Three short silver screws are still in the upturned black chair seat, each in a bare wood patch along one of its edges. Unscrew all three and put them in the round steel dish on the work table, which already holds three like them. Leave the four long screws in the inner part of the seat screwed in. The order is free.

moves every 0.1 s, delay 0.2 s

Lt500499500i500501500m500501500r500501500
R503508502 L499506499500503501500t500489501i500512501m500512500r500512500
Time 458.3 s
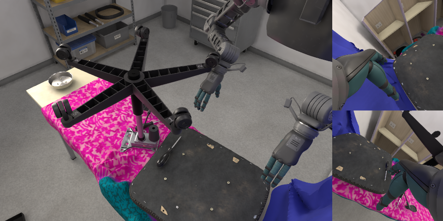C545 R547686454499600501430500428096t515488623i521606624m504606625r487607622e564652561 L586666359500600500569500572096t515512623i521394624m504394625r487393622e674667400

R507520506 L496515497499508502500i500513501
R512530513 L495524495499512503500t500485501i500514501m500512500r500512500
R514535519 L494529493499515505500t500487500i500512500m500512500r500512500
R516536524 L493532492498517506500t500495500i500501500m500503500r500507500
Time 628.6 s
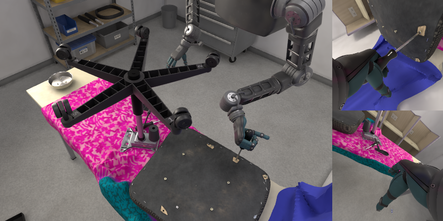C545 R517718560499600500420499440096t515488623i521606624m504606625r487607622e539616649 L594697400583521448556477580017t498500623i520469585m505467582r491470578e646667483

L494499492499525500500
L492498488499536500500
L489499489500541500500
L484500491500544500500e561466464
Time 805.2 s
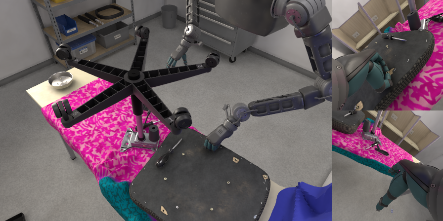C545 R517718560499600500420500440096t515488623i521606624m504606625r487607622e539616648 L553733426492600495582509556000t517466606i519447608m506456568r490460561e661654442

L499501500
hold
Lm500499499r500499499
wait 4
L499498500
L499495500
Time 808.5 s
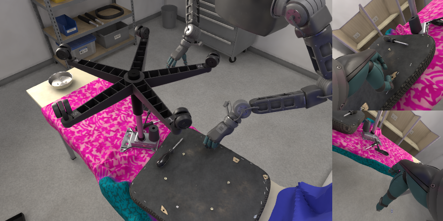C545 R517718560499600500420499440096t515488623i521606624m504606625r487607622e539616648 L553730426492600495582509556011t517472607i517435608m507457574r490460566e662653441

hold
hold
hold
hold
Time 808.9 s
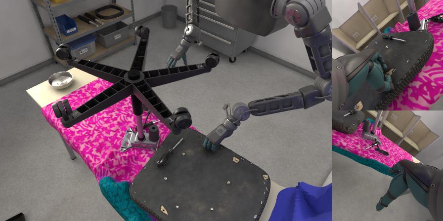C545 R517718560499600500420500440096t515488623i521606624m504606625r487607622e539616648 L553733426492600495582509556011t517472606i517435608m507457574r490460566e662654442

hold
hold
L500501500
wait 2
Lt501495500i501505500
hold
Lt500496500i500505500
Lt500498500i501505500
Li501505500
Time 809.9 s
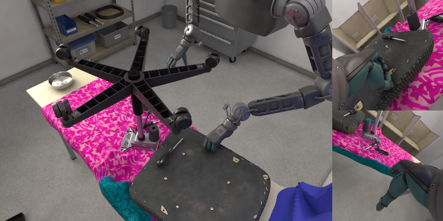C545 R517718560499600500420500440096t515488623i521606624m504606625r487607622e539616648 L553733426493600495582509556005t518468606i518439608m507457574r490460566e662654442

Lt500503500i501505500
Li500505499
Li500505499
Lt500498500i500501499r500500499
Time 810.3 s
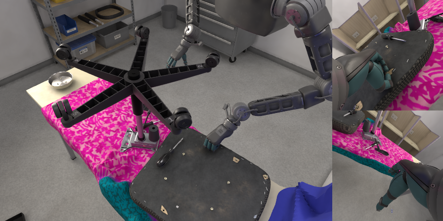C545 R517718560499600500420500440096t515488623i521606624m504606625r487607622e539616648 L553733426492600495582509556003t518468606i519444608m507457574r490460566e662654442

Lt500494499i500502498m500500497r500500497
Lt501493498i501503497
Lm500500497r500500497
Lt500495498i501505498m500500497r500500497
Lt500497499m500500497
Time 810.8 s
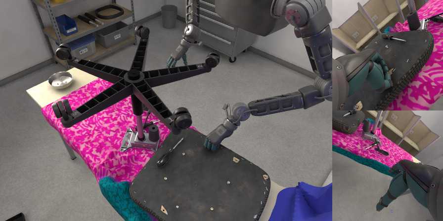C545 R517718560499600500420500440096t515488623i521606624m504606625r487607622e539616648 L553733426493600495582509556000t518466606i519446607m507456572r490460564e662654442

L500501499t499499500i500503500m500500497r500500497
Li500502499m500500497
L500501499r500499498
Li501503498
Lt500498499i501504498m500499499
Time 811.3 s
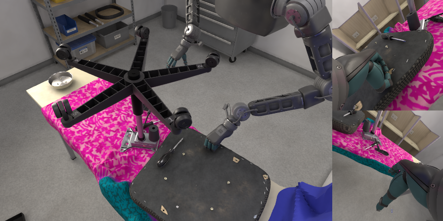C545 R517718560499600500420500440096t515488623i521606624m504606625r487607622e539616648 L553733427492600495582509556000t518465606i519446608m507456567r490460560e662654442

Lt500497499m500499498r500499499
Lt500497498i501505497r500499498
Lt500496498m500500498
Lm500500498r500499498
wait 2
L500500499
L500499499
L500498499
Lt500497499i500504498
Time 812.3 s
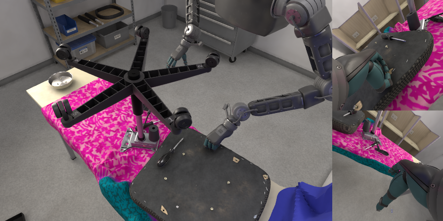C545 R517718560499600500420500440096t515488623i521606624m504606625r487607622e539616648 L553734427492600495582509556000t518465606i520446607m507455563r490457556e662654442

Lt500499499i500503499
Lm500500502r500501502
Li500502499m500500503
L499499500t499499499m500501503r500501503
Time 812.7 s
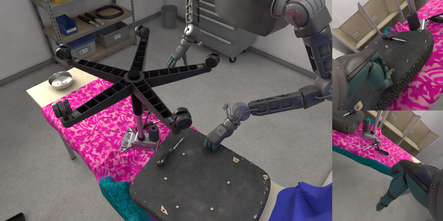C545 R517718560499600500420500440096t515488623i521606624m504606625r487607622e539616648 L553733427493600495582509556000t518466606i519446608m507455563r490457556e662654442

Lm500501503
Li501503498
L500498499
hold
L500498499
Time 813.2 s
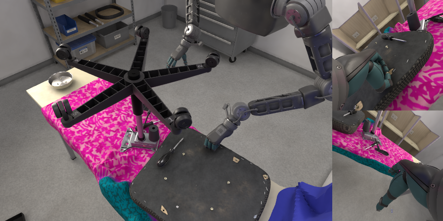C545 R517718560499600500420500440096t515488623i521606624m504606625r487607622e539616648 L553733427492600495582509556000t518466606i519446608m507457567r490458559e662654442

Lr500500501
hold
Lt500498499
Li500503499m500499499r500500499
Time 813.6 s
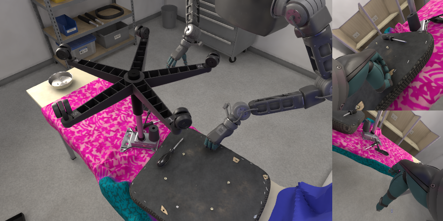C545 R517718560499600500420500440096t515488623i521606624m504606625r487607622e539616648 L553732426492600495582509556000t518466606i519447607m507457567r490458560e662654442

hold
Lt500499500i500501500m500500499r500500499
Lt500501500i500499500m500501501r500500501
Lt500504502i500496500
Lt500506501i500494499
Li500495500
L499500501t500502499i500495500m500500501r500500501
Lt500498499i499496501m500500504r500501503
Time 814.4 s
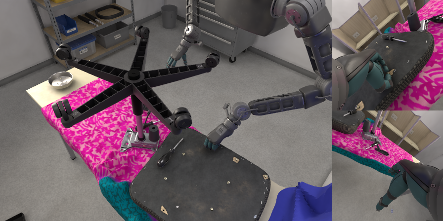C545 R517718560499600500420499440096t515488623i521606624m504606625r487607622e539616648 L553732426493600495582509556004t518469607i519443607m507457568r490458560e662654442

Lm499500505r500501504
Lm499500505r500501504
hold
hold
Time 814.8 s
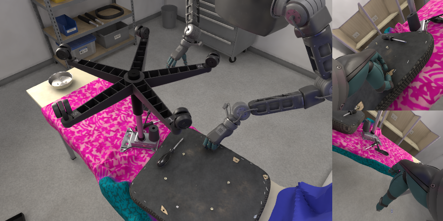C545 R517718560499600500420499440096t515488623i521606624m504606625r487607622e539616648 L553732426492600495582509556007t518470606i518438608m507457571r490459563e662654442

L500501500501500498500r500500501
L501502500503501496500
L501502499503501495500
L500502499503500495500
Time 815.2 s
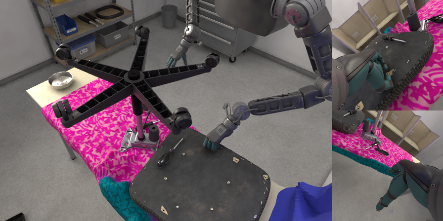C545 R517718560499600500420500440096t515488623i521606624m504606625r487607622e539616648 L553733427493600496583508556007t518469606i518437608m506457574r490459565e662654442

hold
hold
L501500500500500499500
hold
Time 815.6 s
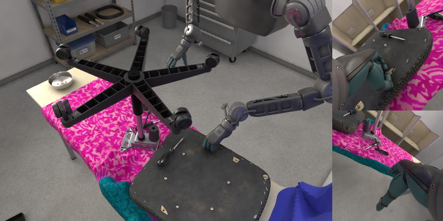C545 R517718560499600500420499440096t515488623i521606624m504606625r487607622e539616648 L553733427499600500583501556006t518469606i518437608m506457574r490459566e659654438

hold
Lt500495500i500505500
hold
Li501505500
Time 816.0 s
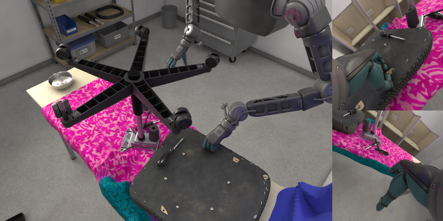C545 R517718560499600500420499440096t515488623i521606624m504606625r487607622e539616648 L554733427500600500583500556006t518469606i518437608m506457574r490459566e659654438

Lt500502500i501505500
Li501505500
Li500505500
Lt500500499i500501499
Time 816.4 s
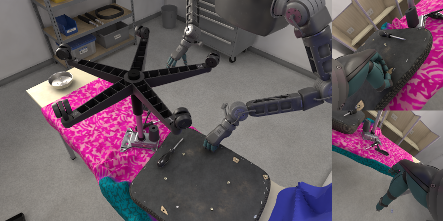C545 R517718560499600500420500440096t515488623i521606624m504606625r487607622e539616648 L554733427500600500583500556001t518467607i519444608m506457574r490459566e659654438

Lt500497499i500502498m500500499r500500499
Lt500495498i500504497m500500497r500500497
hold
Lt500495498i501505498m500500497r500500497
Lm500500497r500500497
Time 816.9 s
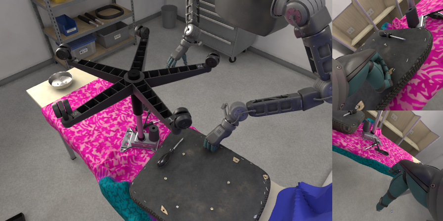C545 R517718560499600500420500440096t515488623i521606624m504606625r487607622e539616648 L554733427500600500583500556000t518466606i519446608m506457572r490459564e659654438

Lm500500497
Lm500500497r500500497
Lm500500497r500499497
Lt500498499i500503499
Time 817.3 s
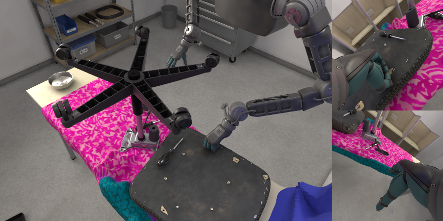C545 R517718560499600500420500440096t515488623i521606624m504606625r487607622e539616648 L554733427500600500583500556000t518465606i519446608m506457568r490459561e659654438

Lm500499499
Lm500499501r500500501
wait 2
L500500500500497500500
L500500500500491500500
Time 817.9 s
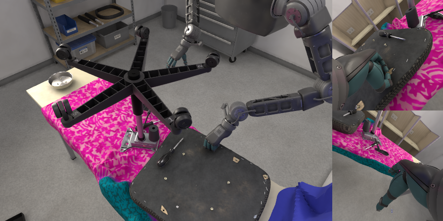C545 R517718560499600500420500440096t515488623i521606624m504606625r487607622e539616648 L554733427500600500583500556000t518465606i519446608m506456567r490459559e659654438

L499500501500486500500
L499500501500484500500
L499500501500484501500
L499500501500485500500
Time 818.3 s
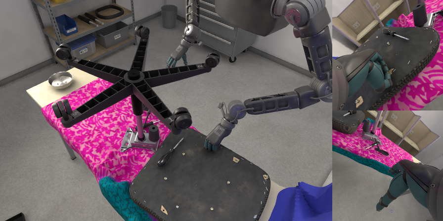C545 R517718560499600500420500440096t515488623i521606624m504606625r487607622e539616648 L554733427500600500574500567000t518466606i519446608m506456567r490459559e659656443

L499500501500485500500t501497499i501503498
L499500500500485500500i501504497
L499500500500484500500i501503498m500500499r500500499
L500500500500484500500t500498499i500502499m501500500r500499500
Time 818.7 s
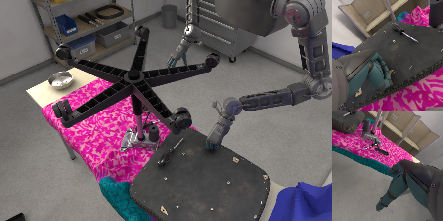C545 R517718560499600500420500440096t515488623i521606624m504606625r487607622e539616648 L554733427500600500556500583000t518465606i519446608m506456567r490459559e656661453

L499500500500485500500m500500501r500500501
L500500500500485500500t500498499i500502500
L500500500500485500500
L500500500500485500500
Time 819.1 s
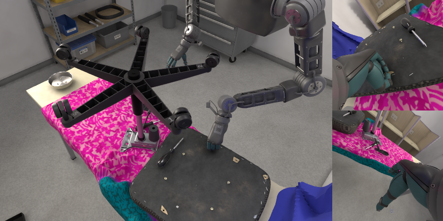C545 R517718560499600500420499440096t515488623i521606624m504606625r487607622e539616648 L554733427499600501538500592000t518465606i519447607m507456567r490458559e652665462

L499500500500484499500
L499500500500484499500t500497499
L499499500499485500500
L500500500499485500500i500502499
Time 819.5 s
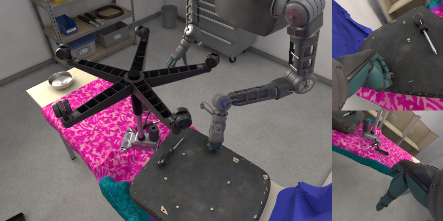C545 R517718560499600500420500440096t515488623i521606624m504606625r487607622e539616648 L553733427500600501513499599000t518465606i519448608m506456568r490459560e645668469

L500500500500488500500
hold
Li501502499
L500500500500500500500
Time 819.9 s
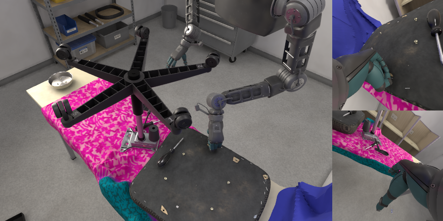C545 R517718560499600500420499440096t515488623i521606624m504606625r487607622e539616648 L553733427500600500495500600000t518463605i519448608m506456568r490459560e639670475

Li500502499
L500500500500495500500t500498500
L500500500500486500500
L500500500500479500500
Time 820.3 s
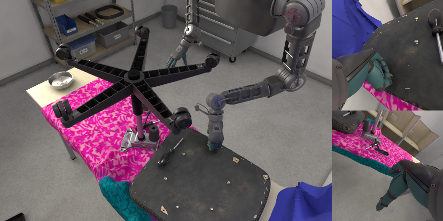C545 R517718560499600500420499440096t515488623i521606624m504606625r487607622e539616648 L553733427500600500493500600000t518463605i520450607m506456568r490459560e639670475

L500500500500476500500i501502499
L500499500500476500500
L500499500500477500500
L500500500500482500500i500501500
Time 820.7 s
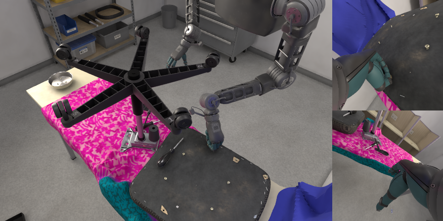C545 R517718560499600500420499440096t515488623i521606624m504606625r487607622e539616648 L553733427500600500463500593000t518461606i520450607m506456568r490459560e630671481

hold
Lt500498499i500502499
Lt500497499
Lm500500499r500500499
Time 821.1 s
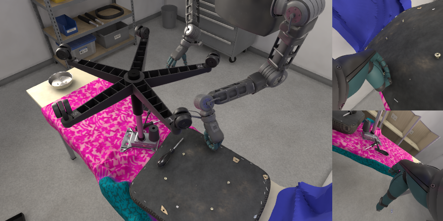C545 R517718560499600500420499440096t515488623i521606624m504606625r487607622e539616648 L553733427499600500445500583000t518462606i520450607m506456568r490459560e622671484

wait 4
Lt500500499i499499500m500500502r500500502
Lt500503500i499494500m500501505r500501505
Lt500504501i499491501m500502505r500501506
Li499492501m500501504r500501505
Lm500500502
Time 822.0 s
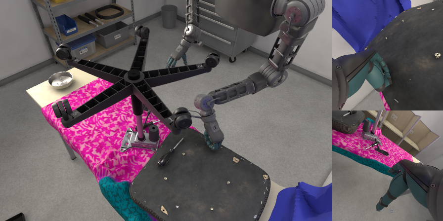C545 R517718560499600500420499440096t515488623i521606624m504606625r487607622e539616648 L553733427500600500445500583000t518462605i519448607m506456569r490459561e622671484

Lt500501500m500499502
hold
hold
Lm500500501
hold
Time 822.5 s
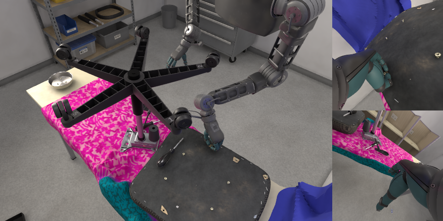C545 R517718560499600500420500440096t515488623i521606624m504606625r487607622e539616648 L554733427500600500445500583002t518466606i518440608m506457574r490460566e622671484

hold
hold
L500500500500501500500
hold
L500500500500501500500
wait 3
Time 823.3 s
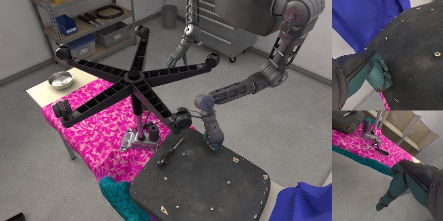C545 R517718560499600500420500440096t515488623i521606624m504606625r487607622e539616648 L553733427500600500446500584002t518466606i518440608m506457574r490460566e622671484

hold
hold
L500500499
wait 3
Lt500496500i501506499
hold
Lt500496500
Li500505500
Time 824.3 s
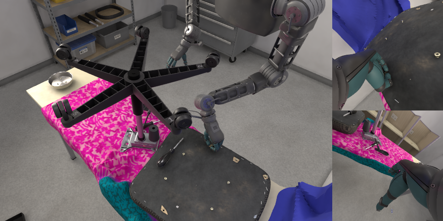C545 R517718560499600500420500440096t515488623i521606624m504606625r487607622e539616648 L553733426500600500446500584001t518465606i518441608m506457574r490460566e622671484

L501500500
Lt500497500
Lt500499500
Lt500499499i500502499m500500499r500500499
Lm500500497r500500497
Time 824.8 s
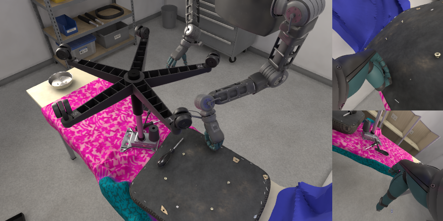C545 R517718560499600500420499440096t515488623i521606624m504606625r487607622e539616648 L554733426499600500446500584000t518461607i519448608m506457574r490460566e622671484

Lt500498498i501503498
Lm500500497r500500497
Lm500500497r500499498
Lr500499498
hold
Lr500500499
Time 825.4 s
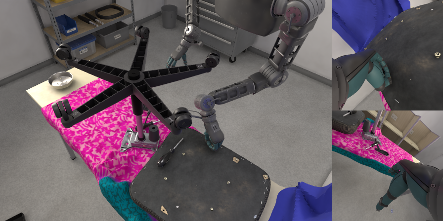C545 R517718560499600500420499440096t515488623i521606624m504606625r487607622e539616648 L554733426500600500446500584000t518461606i520449607m506457570r490459562e622671484

Lm500499499
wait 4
Lt500498499i500502499
Lt500502500i499497500m500501502r500500501
Lt500507501i499490501m500501505r500501504
Lt500509500i498487500m500500502r500501505
Lt500508501i499489500m500500502
Lt500504500i499494500m500500502
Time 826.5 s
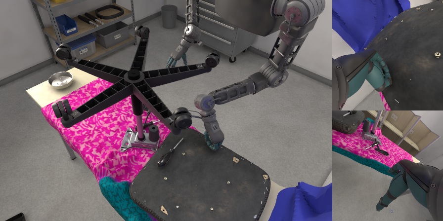C545 R517718560499600500420499440096t515488623i521606624m504606625r487607622e539616648 L554733426500600500446500584000t518462606i519448607m507456569r490459561e622671484

Lm500500503
hold
hold
hold
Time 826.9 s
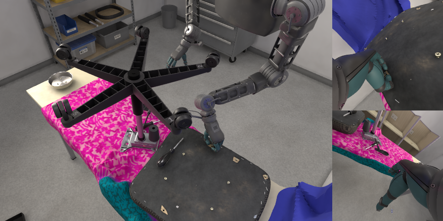C545 R517718560499600500420500440096t515488623i521606624m504606625r487607622e539616648 L554733426500600500446500584009t518470606i518435608m507457574r490460566e622671484

L502499502500515500500e525501480
L505499503500530499500e547499457
L508501501500536499500e550494451
L503501500500536500500e542490459
L500501501500536500500
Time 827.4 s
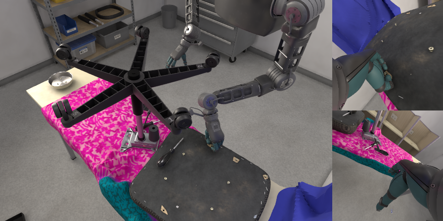C545 R517718561499600500420499440096t515488623i521606624m504606625r487607622e539616648 L554733427500600500465500594009t518470606i518435608m507456574r490460566e632671475

L500501501501536500500
L501500499501536500500
L500500498500535500500e526481460
L500500499500535500500
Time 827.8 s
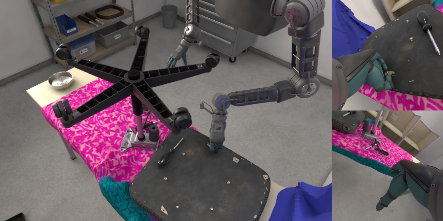C545 R517718561499600500420500440096t515488623i521606624m504606625r487607622e539616648 L555733427500600500518500598009t518470606i518435608m507456574r490460566e648666460

L499500498500535500500
L500500498501535501500
L499499498501535501500
L499499499500536500500e499469452
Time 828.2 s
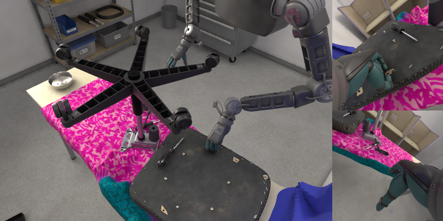C545 R517718560499600500420499440096t515488623i521606624m504606625r487607622e539616648 L554733427501600499565500576009t518470606i518435608m507456574r490460566e657657443

L499500499500536500500
L499500498501535500500
L499499498501532500500
L499499497500520500500
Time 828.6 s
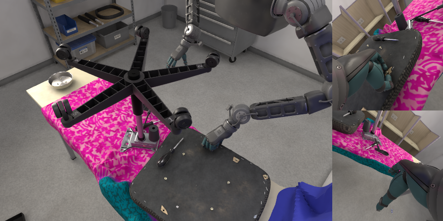C545 R517718560499600500420499440096t515488623i521606624m504606625r487607622e539616648 L554733427500600499595500532009t518470606i518435608m507456574r490460566e658645424

L500500498
L501501501501501500500
hold
L499500499500500500500
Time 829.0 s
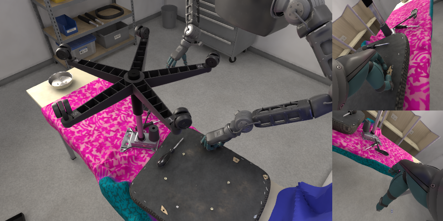C545 R517718560499600500420499440096t515488623i521606624m504606625r487607622e539616648 L554733427500600499600500502009t518470606i518435608m507456574r490460566e653637414

L499499500
L500493501
L500487501
L500482504
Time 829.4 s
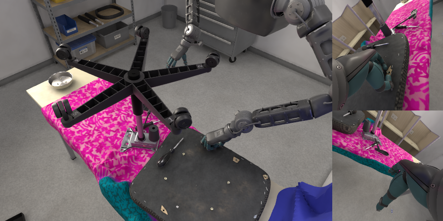C545 R517718560499600500420500440096t515488623i521606624m504606625r487607622e539616648 L554733427500600500600500501009t518470606i518435608m507456574r490460566e653637413

L500482507
L500488505
L500496502
hold
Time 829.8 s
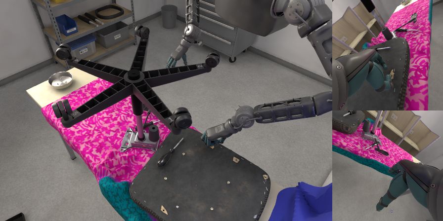C545 R517718560499600500420500440096t515488623i521606624m504606625r487607622e539616648 L554726429500600500600500501009t518470606i518435608m507456574r490460566e655634412

hold
Lt500501501i500499502
Lt500507509i498491511
Lt501518517i497476517
Lt500531516i498467513
Lt500531509i499473505
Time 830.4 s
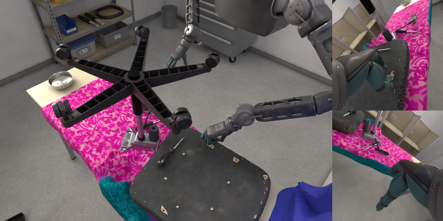C545 R517718560499600500420500440096t515488623i521606624m504606625r487607622e539616648 L554725429500600500600500501012t518472609i517433612m507456574r490460566e655633412

Lt498525501i501486500
Lt497513499i500492499
hold
hold
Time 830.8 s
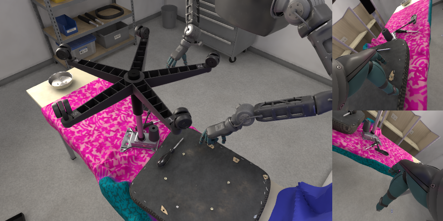C545 R517718560499600500420500440096t515488623i521606624m504606625r487607622e539616648 L554725429500600500600500501064t518507625i515399625m507456574r490460566e655633412

Li500499500
Lt500494502i500506502
Lt500485502i500513502
Lt500486501
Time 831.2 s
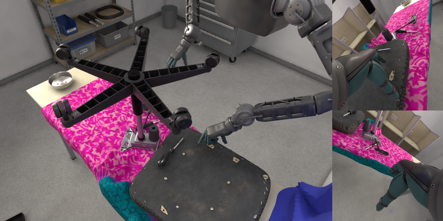C545 R517718560499600500420500440096t515488623i521606624m504606625r487607622e539616648 L554725429500600500600500501071t515512623i515394624m507456574r490460566e655633412

Lt500490500i500511500
Lt500493499i500509499
Lt500489500i500510500
Lt500488500i500511500
